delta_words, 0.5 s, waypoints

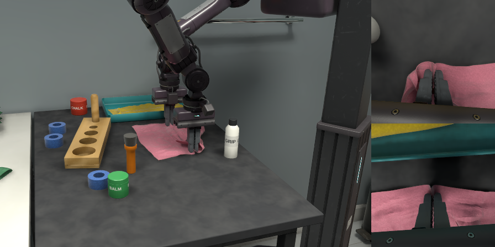R -45 474 1294, 0 100 1, 95 0 32, 2. L 33 474 1082, 0 100 0, -95 0 -32, 4. Base. Camera 487, 1 35 94, 100 -2 0

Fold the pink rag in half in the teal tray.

R left 2 up 12 away 2 tipnear 1 ccw 1 open 1 L left 1 up 12 near 4 ccw 1 close 4 B500500500
